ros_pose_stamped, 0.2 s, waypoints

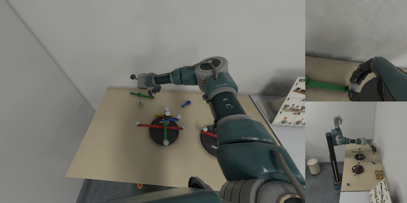R 645 -84 55, 0 1 -100, 72 -69 -1, 16, tips 15 30 124, 24 59 125, 6 62 125, -10 43 56, -22 41 51. Base. Head -8 52. Camera 129 -13 630, 61 -8 -79, -14 -99 0
pose: {position: {x: 0.6452, y: -0.0844, z: 0.0554}, orientation: {x: -0.919, y: -0.393, z: -0.002, w: 0.004}}
gripper: {position: 0.0155}
thumb: {thumb_x: 0.0150, thumb_y: 0.0300, thumb_z: 0.1237}
index: {index_x: 0.0240, index_y: 0.0591, index_z: 0.1251}
middle: {middle_x: 0.0061, middle_y: 0.0620, middle_z: 0.1246}
ring: {ring_x: -0.0099, ring_y: 0.0429, ring_z: 0.0556}
little: {little_x: -0.0218, little_y: 0.0415, little_z: 0.0509}
base: {forward: 0.0000, left: 0.0000, turn_left: 0.000}
head: {pan: -0.139, tilt: 0.907}

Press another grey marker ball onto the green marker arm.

pose: {position: {x: 0.6457, y: -0.0842, z: 0.0512}, orientation: {x: -0.919, y: -0.393, z: -0.002, w: 0.004}}
gripper: {position: 0.0008}
thumb: {thumb_x: 0.0181, thumb_y: 0.0558, thumb_z: 0.1138}
index: {index_x: 0.0214, index_y: 0.0461, index_z: 0.1201}
middle: {middle_x: 0.0054, middle_y: 0.0508, middle_z: 0.1195}
ring: {ring_x: -0.0100, ring_y: 0.0431, ring_z: 0.0553}
little: {little_x: -0.0214, little_y: 0.0413, little_z: 0.0514}
base: {forward: -0.0001, left: -0.0002, turn_left: 0.000}
head: {pan: -0.138, tilt: 0.907}
